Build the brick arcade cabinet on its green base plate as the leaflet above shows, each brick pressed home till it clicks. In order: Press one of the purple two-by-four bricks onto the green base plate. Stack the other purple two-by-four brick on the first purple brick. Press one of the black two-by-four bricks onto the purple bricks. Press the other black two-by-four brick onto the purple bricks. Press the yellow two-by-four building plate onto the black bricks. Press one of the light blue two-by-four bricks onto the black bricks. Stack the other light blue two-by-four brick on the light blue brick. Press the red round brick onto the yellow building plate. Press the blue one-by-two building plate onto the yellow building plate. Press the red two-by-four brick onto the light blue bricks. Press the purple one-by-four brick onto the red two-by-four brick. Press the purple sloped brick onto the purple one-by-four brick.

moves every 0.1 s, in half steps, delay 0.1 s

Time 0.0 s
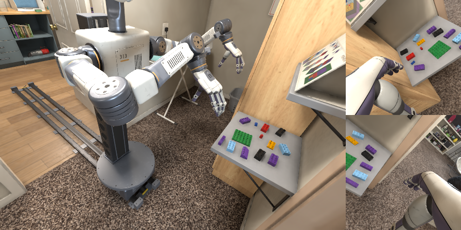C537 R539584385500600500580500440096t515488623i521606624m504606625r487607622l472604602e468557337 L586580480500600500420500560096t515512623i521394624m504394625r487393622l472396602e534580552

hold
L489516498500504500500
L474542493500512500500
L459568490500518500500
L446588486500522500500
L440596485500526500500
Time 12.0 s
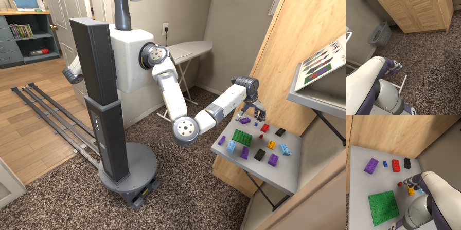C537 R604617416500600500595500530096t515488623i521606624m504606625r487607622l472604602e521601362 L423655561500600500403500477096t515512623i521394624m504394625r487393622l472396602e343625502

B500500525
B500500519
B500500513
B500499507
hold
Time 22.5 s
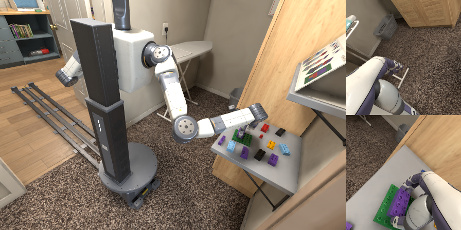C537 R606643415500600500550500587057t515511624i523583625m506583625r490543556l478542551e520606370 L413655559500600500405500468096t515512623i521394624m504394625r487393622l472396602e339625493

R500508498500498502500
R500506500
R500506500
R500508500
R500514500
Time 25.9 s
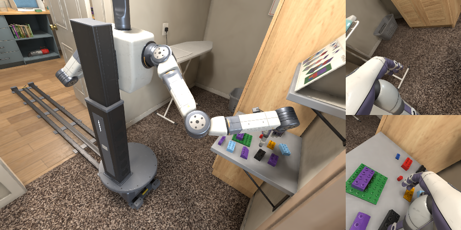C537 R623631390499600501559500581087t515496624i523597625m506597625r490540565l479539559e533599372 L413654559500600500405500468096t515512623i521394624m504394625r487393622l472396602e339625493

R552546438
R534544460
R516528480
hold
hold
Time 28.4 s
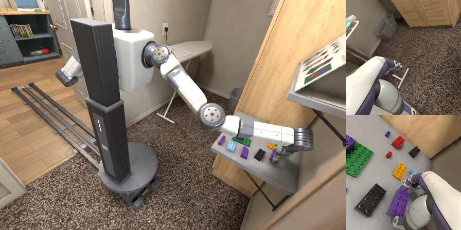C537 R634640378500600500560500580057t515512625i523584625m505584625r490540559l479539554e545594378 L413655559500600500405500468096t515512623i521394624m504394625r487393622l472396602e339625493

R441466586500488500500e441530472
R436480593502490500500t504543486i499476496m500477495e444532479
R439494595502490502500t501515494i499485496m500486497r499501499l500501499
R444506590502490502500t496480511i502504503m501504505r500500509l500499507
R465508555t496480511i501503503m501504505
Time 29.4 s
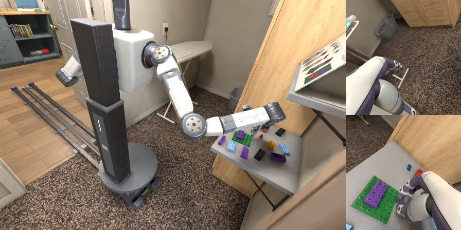C537 R615634406501600499550500587007t515538624i523560626m507560625r490541566l479539559e528604372 L413655559500600500405500468096t515512623i521394624m504394625r487393622l472396602e339625493

Rt500504500i500494500m500495500
Rt500503500i500494500m500495500
Rt500499501i501500501m499495499
Rt500485503i501517503m498489489
Rt500473503i498535502m498485471
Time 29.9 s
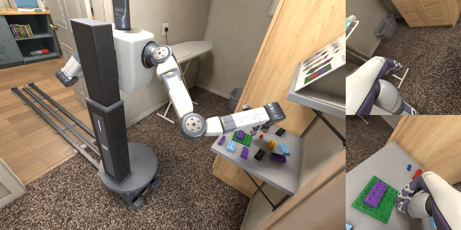C537 R615634406501600499550500587000t515541625i524554627m506552625r490541566l479539559e528604372 L413655559500600500405500468096t515512623i521394624m504394625r487393622l472396602e339625493

Rt500456499i494540499m501491457
Rt501465498i493533496m501500465
Rt500472495i493521495
hold
Rm500502496
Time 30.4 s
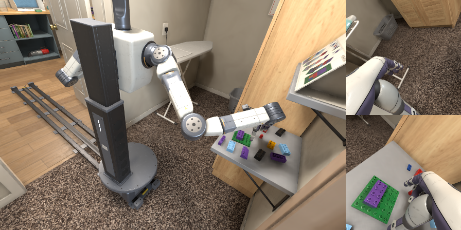C537 R615634406501600499550500587065t515493624i517604625m506542578r490541566l479539559e528604372 L413655559500600500405500468096t515512623i521394624m504394625r487393622l472396602e339625493

hold
Rt500503501i500498501
R510492490503510505500t500510502i499489502
R522480479509526512500t500509501
R534480468514540519500i500493500
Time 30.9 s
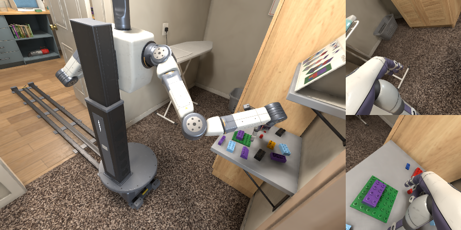C537 R617633405498600501555500584062t515494625i515598626m506543574r490541566l479539559e529604372 L413655559500600500405500468096t515512623i521394624m504394625r487393622l472396602e339625493

R540490459521552522500t500503500i500497500
R542498456525556523500t500506501i500495501r500500499
R539504455527558521500t500501500i500499500r500499500
R539506455528558516500t500507501i500494501m500500499r500500499
R537510455530558514500t501515500i501485500m500500497r500500497l500500498
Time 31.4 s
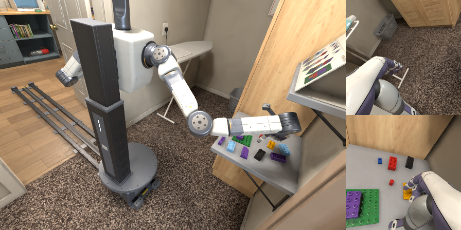C537 R626632395485595528588500548052t515501625i515591626m506543574r490540566l479539559e534602374 L413655559500600500405500468096t515512623i521394624m504394625r487393622l472396602e339625493

R535512456531558510500t501522500i502478500l501500497
R535516456532558507500t500494499i500507499m500500499r499500500l501500500
R534520456533558503500m500500502r500500502l500500502e490524508
R532524458533556499500r500500502l500500502e484528510
R528530461528550496500r500500502l500500501
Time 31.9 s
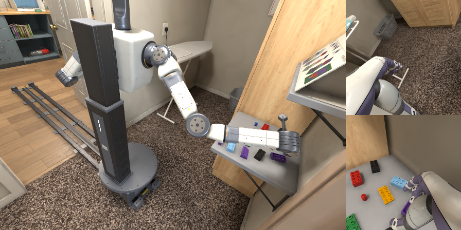C537 R637635384502580560600500497048t515504625i515590626m506543573r490540565l479539559e534606377 L413655559500600500405500468096t515512623i521394624m504394625r487393622l472396602e339625493

R526536468523540495500
R516530480514526497500
hold
hold
hold
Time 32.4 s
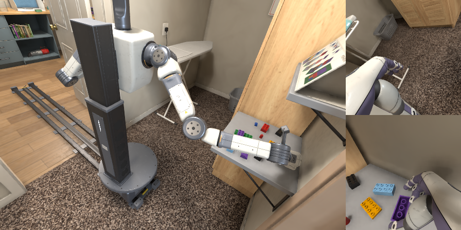C537 R642641379520571568596500472053t515500624i515593626m506544574r490540566l479539559e532612381 L413655559500600500405500468096t515512623i521394624m504394625r487393622l472396602e339625493

R500502500
R500508500
R500514500
R500522500
R500526500
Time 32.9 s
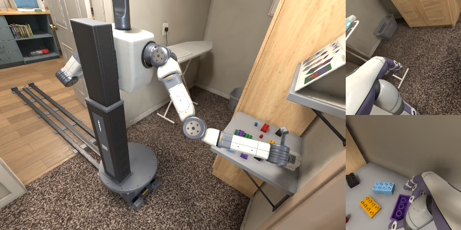C537 R642643379520571568596500472053t515500624i515593626m506544574r490540566l479539559e532612381 L413655559500600500405500468096t515512623i521394624m504394625r487393622l472396602e339625493

R500524502
R500518500
R500510500
R500504500
hold
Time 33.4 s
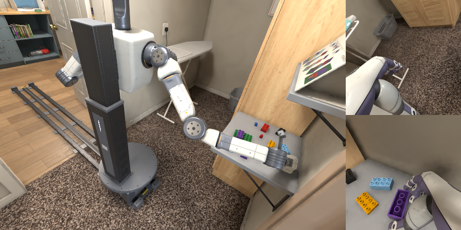C537 R642648379520571568596500472053t515500624i515593626m506544574r490540566l479539559e533614383 L413655559500600500405500468096t515512623i521394624m504394625r487393622l472396602e339625493

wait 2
Rt500505500i500496500
hold
Rt500505500i500496500
Rt500505500i500496500
Rt500505500i500496500
Rt500504500i500496500
Rt500504500i500496500
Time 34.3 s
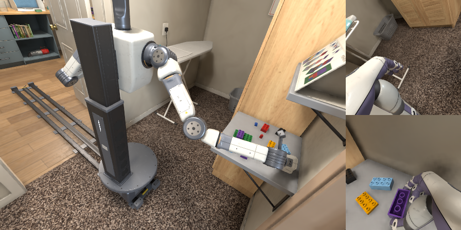C537 R642648379520571568596500472042t515508624i515586626m506544574r490540566l479539559e533614383 L413655559500600500405500468096t515512623i521394624m504394625r487393622l472396602e339625493

Rt500500501i500500499
Rt500507500i500494500m500500499r500500499
Rt501514499i501487499m500500497r500500497l500500497
Rt501518498i501483499l501500497
Rm500500497r500500497
Rt501518498i502481498m500500497r500500497l501501498
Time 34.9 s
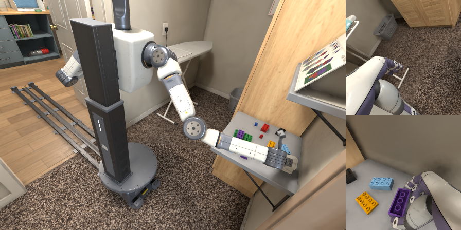C537 R642648379520571568596500472038t515511625i515584625m506544571r490540564l479539557e533614383 L413655559500600500405500468096t515512623i521394624m504394625r487393622l472396602e339625493

Rm500500497l501500498
Rm500500497r500500497l500500498
Ri501481498m500500497r500500497l500500498
hold
R500496500m500500497r500501497l500501498
R500488500
R500478500
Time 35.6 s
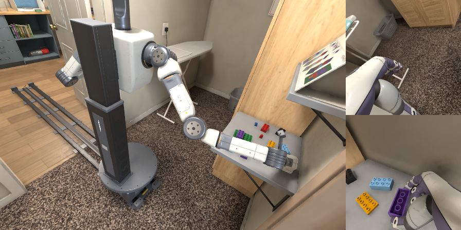C537 R642647379520571568596500472038t515511625i515584625m506544565r490541558l479540553e533614383 L413655559500600500405500468096t515512623i521394624m504394625r487393622l472396602e339625493

R500466500m500501498r499501499l500501499
R496462511494496501500
R491462533484490503500
R483468555469482507500r500501499
R479474576453474510500
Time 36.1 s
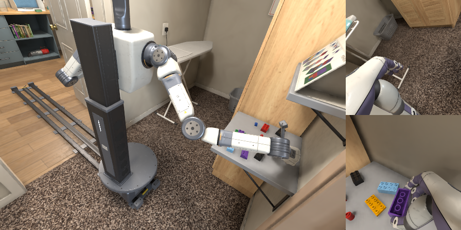C537 R640638383515577562597500477038t515511625i515584625m506545563r490542557l478541551e531612380 L413655559500600500405500468096t515512623i521394624m504394625r487393622l472396602e339625493

R476482587442468508500
R475486591440466505500
R473490592439466503500
R471494592440466498500
R469498593441466494500e524456487
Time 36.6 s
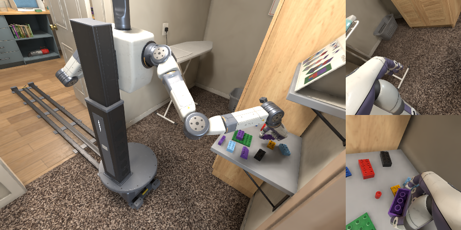C537 R633635405500599515600499506038t515511625i515584625m506545563r490542556l478541551e531604373 L413655559500600500405500468096t515512623i521394624m504394625r487393622l472396602e339625493

R469500593441466490500e529470500
R469504593442466488500e534486513
R468504591443466484500
R465510587444468479500
R465514587446468477500
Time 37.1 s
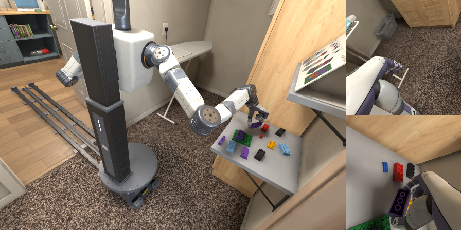C537 R625636427515592463593500537038t515511625i515584625m506545563r490542556l478541551e538596374 L413655559500600500405500468096t515512623i521394624m504394625r487393622l472396602e339625493

R468522580452470478500
R475528567465476481500
R483534543479486486500e546466531
R493538516491494494500
R498536502
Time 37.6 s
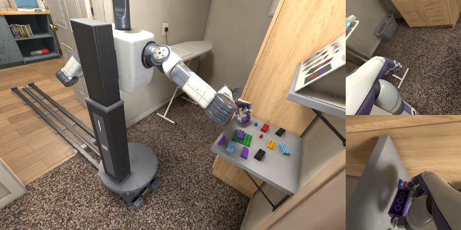C537 R619642443539571441583500555038t515511625i515584625m506545563r490542556l478541551e553586381 L413655559500600500405500468096t515512623i521394624m504394625r487393622l472396602e339625493

R500526500
R500514500
R500508500
R500504500
hold
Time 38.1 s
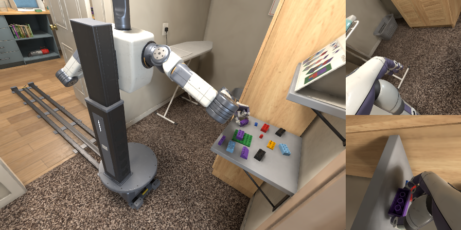C537 R619647443539571441583500555038t515511625i515584625m506545563r490542556l478541551e554586383 L413655559500600500405500468096t515512623i521394624m504394625r487393622l472396602e339625493

hold
Rt500513498i501486499
Rt500504500i500495500
Rt500499500i500501500
Rt500497500i500503500
Rt500496500i500505500
Rt500491500i500508500m500499505r500500503l500499502
Rt500493500i500506500m500499506r500499504l501498505
Ri500503500m500500506r500498507l500499504
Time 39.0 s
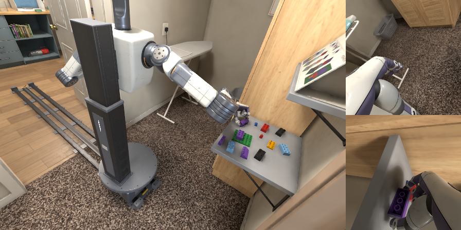C537 R619647443539571441583500555047t515505625i515590625m506544564r490542557l478541552e554586383 L413655559500600500405500468096t515512623i521394624m504394625r487393622l472396602e339625493

Rm500500506
R500498500m500500506r500499505l500500502
R500494500r500500502
R500484500r500500502
R500472500l500500502
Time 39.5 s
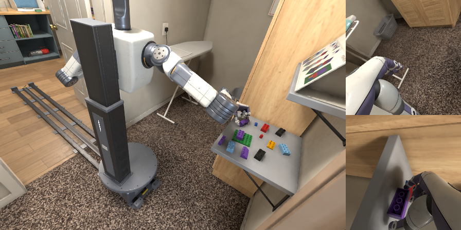C537 R619646443539571441583500555053t515501625i515593625m506544574r490540565l478540557e554586383 L413655559500600500405500468096t515512623i521394624m504394625r487393622l472396602e339625493

R500458500
R500452500e494494491
R500468500l501500501
R500488500
hold
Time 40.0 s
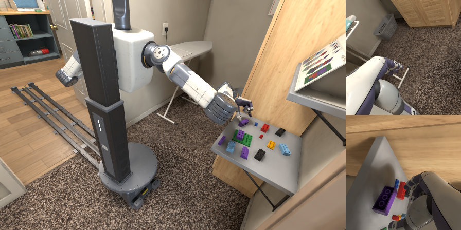C537 R619637443539571441583500556053t515501625i515593625m506544574r490540566l478540559e553585381 L413655559500600500405500468096t515512623i521394624m504394625r487393622l472396602e339625493

hold
R502486498515500511500l500499500
R505472495531500522500
R506474491545500529500
R506482491552500534500
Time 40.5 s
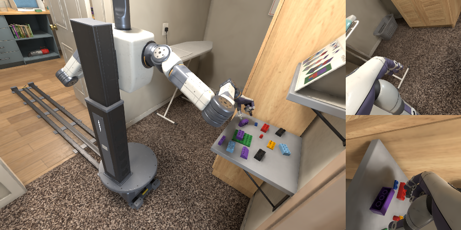C537 R619634443533580449583501555053t515501625i515593625m506544574r490540566l479539559e549588379 L413655559500600500405500468096t515512623i521394624m504394625r487393622l472396602e339625493

R508490490555500537500
R509494492557500537500e472528492
R508498490557500537500
R508502490557500537500
R508506490557502537500
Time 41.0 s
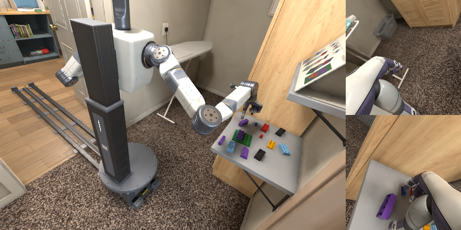C537 R620633442502600495583500556053t515501625i515593625m506544574r490540566l479539559e539597375 L413655559500600500405500468096t515512623i521394624m504394625r487393622l472396602e339625493

R509510492557502537500
R507514492555500537500
R504520491555500535500
R505530493547500531500
R505534495538500525500
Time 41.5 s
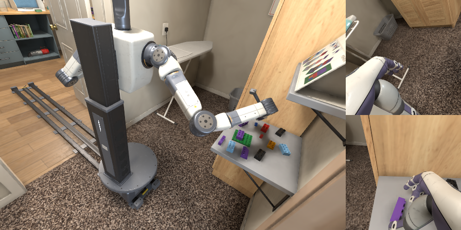C537 R621635442471584545583500555053t515501625i515593625m506544574r490540566l479539559e539607381 L413655559500600500405500468096t515512623i521394624m504394625r487393622l472396602e339625493

R502522500522500516500
R500508500
hold
hold
R500502500
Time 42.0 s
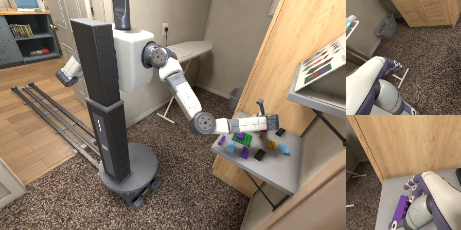C537 R621639441461571559583500555053t515501625i515593625m506544574r490540566l479539559e540611386 L413655559500600500405500468096t515512623i521394624m504394625r487393622l472396602e339625493

R498508502500498500500
R498518500
R500526500
R500530500
R500528500
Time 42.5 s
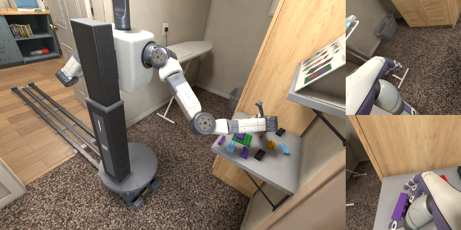C537 R621643442460571559583500556053t515501625i515593625m506544574r490540566l479539559e540612387 L413655559500600500405500468096t515512623i521394624m504394625r487393622l472396602e339625493

R500520500
R500510500
R500504500
hold
hold
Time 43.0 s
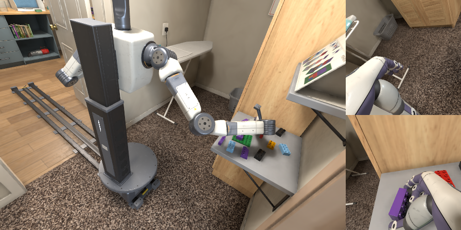C537 R621647442460571559583500556053t515501625i515593625m506544574r490540566l479539559e540613388 L413655559500600500405500468096t515512623i521394624m504394625r487393622l472396602e339625493

Rt500504500i500494500
hold
Rt500504500i500495500
Rt500504500i500495500
Rt500504500i500494500
Rt500504500
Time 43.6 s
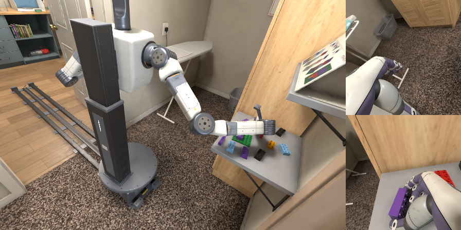C537 R621647442460571559583500556045t515505625i515586625m506544574r490540566l479539559e540613388 L413655559500600500405500468096t515512623i521394624m504394625r487393622l472396602e339625493

Rt500504500i500495500
Rt500505500i500494500
Rt500512499i501488499m500500497r500500497l500501498
Rt501518499i502483498l501500497
Rm500500497r500500497l501501497
Rt501519499i502481498m500500497r500500497l501501498
Rm500500497r500500497l501501498
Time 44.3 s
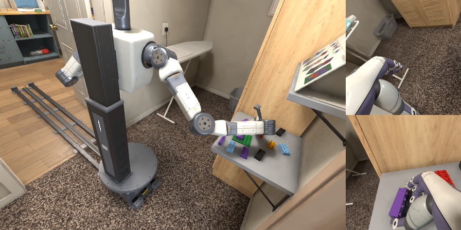C537 R621647442460571559583500556039t515508624i515582625m506544571r490540563l479540556e540613388 L413655559500600500405500468096t515512623i521394624m504394625r487393622l472396602e339625493

Rm500500497r500500497l500500498
hold
Rm500500497r500501497l500500498
R500492500
R500484500m500500497r500501498l500501498
R500472500
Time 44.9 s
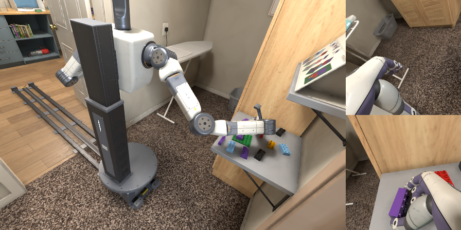C537 R621646442460571559583500556039t515508625i515581625m506544566r490541558l479540553e540613388 L413655559500600500405500468096t515512623i521394624m504394625r487393622l472396602e339625493

R498462500498500498500t502519498m500501498r500501499
R498460502485500489500e494476473
R497462505469500478500m500501499r499501499l500501499
R493470508457500470500
R494480509450500466500
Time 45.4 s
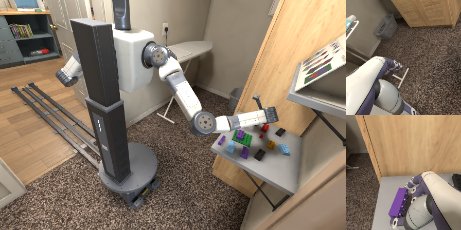C537 R621637442469583546583500556040t515509625i515582625m506545563r490542557l478542551e539608382 L413655559500600500405500468096t515512623i521394624m504394625r487393622l472396602e339625493

R494490511445500465500r500501499
R494494511445500463500
R492498510445500463500
R492500510443500463500
R494504509445500463500
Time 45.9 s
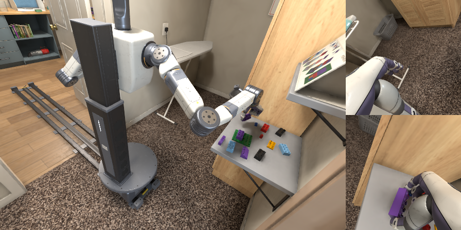C537 R620636443501600499583500556040t516509625i515582625m506545563r490543556l478542551e538598375 L413655559500600500405500468096t515512623i521394624m504394625r487393622l472396602e339625493

R494510511445500463500
R494514509445500463500
R496516509445500465500
R495526507452500467500
R497534507462500473500e552458534
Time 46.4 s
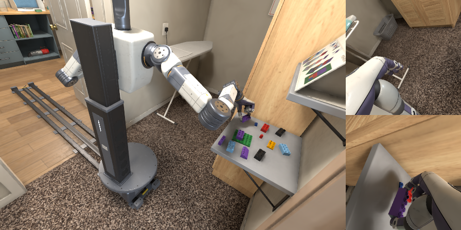C537 R619638444532582452583500556040t516509625i515582625m506545563r490543556l478542551e547590378 L413655559500600500405500468096t515512623i521394624m504394625r487393622l472396602e339625493

R500538502476500485500
R502538500
R500530498
R500520498
R500512500
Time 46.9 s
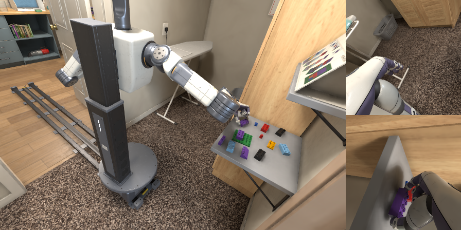C537 R619647444539571441583500556040t516509625i515582625m506545563r490543556l478542551e555585384 L413655559500600500405500468096t515512623i521394624m504394625r487393622l472396602e339625493

R500506502
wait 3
Rt500509499i500490499
Rt499500500i500499500
Rt500498500i500502500
Rt500497500i500504500
Rt500494500i500509500m500499503r500499502l500499501
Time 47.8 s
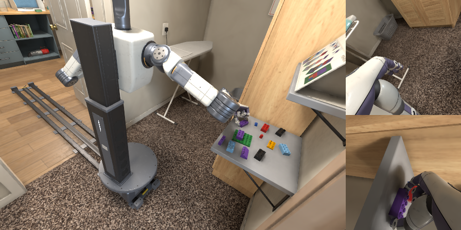C537 R619648444539571441583500556043t515506624i515583625m506545563r490543556l478542551e555585384 L413655559500600500405500468096t515512623i521394624m504394625r487393622l472396602e339625493

Rt500494500i500508500m500499506r500498506l501497503
Rt500498500i500505500m500498507r500499505l500499504
Rm500499507r500499503l500499503
Rm500500505r500500502l500501504
R500498500r500500502l501499504
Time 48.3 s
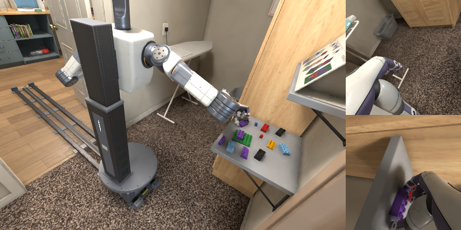C537 R619648444539571441583500556051t515502624i515592626m506543571r490541561l478540555e555585384 L413655559500600500405500468096t515512623i521394624m504394625r487393622l472396602e339625493

R500490500r500500502l501499504
R500478500m500500501r500500502
R500464500r500500502
R500452500r500500502
R500458498r500500502e494496491
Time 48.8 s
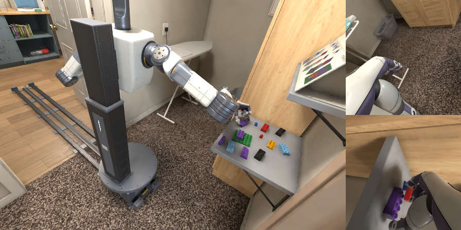C537 R619644444539571441583500556050t515502624i515592626m506543574r490541564l479539559e554585383 L413655559500600500405500468096t515512623i521394624m504394625r487393622l472396602e339625493

R498478500
hold
hold
hold
Ri500501500m500500501
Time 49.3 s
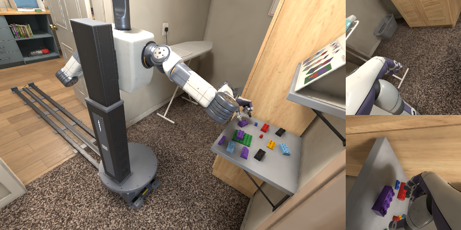C537 R619638444539571441583500556050t515502624i515592626m506543574r490541566l479539559e554584382 L413655559500600500405500468096t515512623i521394624m504394625r487393622l472396602e339625493

Rt500497500i502504500m500501511
Rt500491500i505509500m499514535
Rt500488499i506509500m499537547
Rt500489498i507510498m501557537
Rt500494499i504505499m501544516
Rm501527501
